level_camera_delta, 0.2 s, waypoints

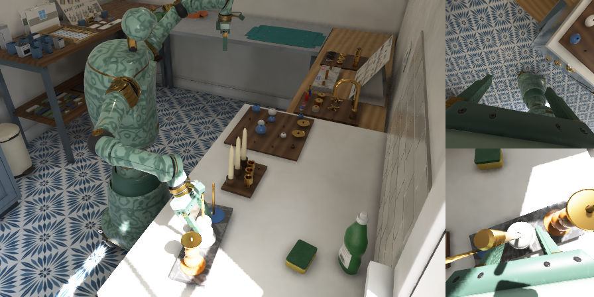R -57 847 786, 46 87 -21, -41 -1 -91, 63. L 16 667 1843, 0 100 0, -1 0 -100, 110. Base. Camera 945, 0 59 81, 100 -1 0

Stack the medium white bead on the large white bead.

R490482506500500500500 L500500500 B500500500
